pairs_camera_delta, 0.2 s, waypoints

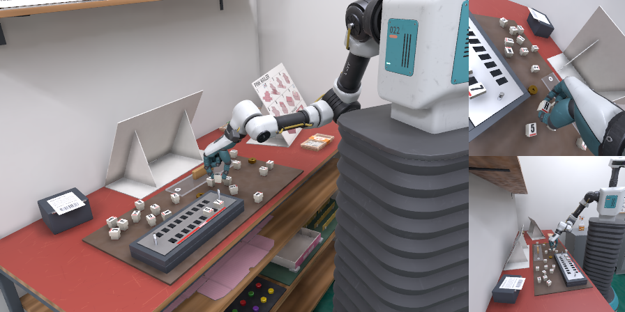R -52 61 1258, 8 91 40, -97 -2 23, 10, tips 15 29 124, 15 64 125, 7 44 65, -10 41 58, -21 40 53. Base. Camera 637, -7 -91 -40

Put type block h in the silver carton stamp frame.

position x=-26 y=+5 z=-54 rotation rx=+0.4 ry=+5.9 rz=+2.6 grip=-10 thumb thumb_x=+1 thumb_y=+14 thumb_z=-4 index index_x=+2 index_y=-14 index_z=-5 middle middle_x=+0 middle_y=+0 middle_z=-2 ring ring_x=+0 ring_y=+0 ring_z=+0 little little_x=+0 little_y=+1 little_z=-1 | base forward=+0 left=+0 turn_left=+0.0
